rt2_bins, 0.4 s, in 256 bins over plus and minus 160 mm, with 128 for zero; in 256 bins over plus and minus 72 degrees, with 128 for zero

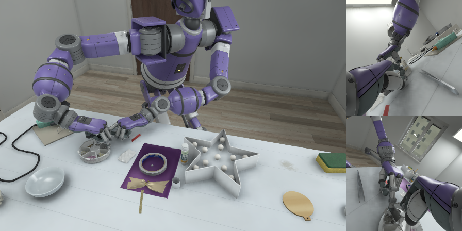R 332 -485 33, 17 27 -95, 51 80 32, 0, tips 21 44 80, 17 47 124, 6 43 75, -10 40 66. L 297 -439 -7, 10 -57 -81, -14 80 -58, 0, tips 32 -78 95, 29 -111 121, 5 -40 64, -10 -37 59. Camera 945 -575 548, -71 42 -56, 50 86 1

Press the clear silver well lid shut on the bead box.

0 128 128 128 128 128 128 255 128 128 128 128 128 128 128 128 128 128 128 128 128 128 128 128 128 128 255 128 128 128 127 129 128 128 128 128 128 128 128
